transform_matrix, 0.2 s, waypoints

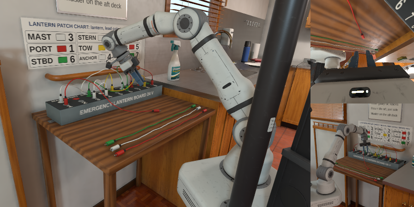R 535 235 159, -14 -58 -81, 90 -41 14, 22. Base. Camera -376 521 392, 87 -35 -33, -35 -93 6
matrix: 0.409 0.901 -0.142 0.535 0.706 -0.411 -0.576 0.235 -0.577 0.136 -0.805 0.159; gripper: 0.022
base: 0.000 0.000 0.000

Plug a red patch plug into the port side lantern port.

matrix: 0.282 0.945 -0.169 0.539 0.673 -0.320 -0.667 0.213 -0.684 0.074 -0.726 0.120
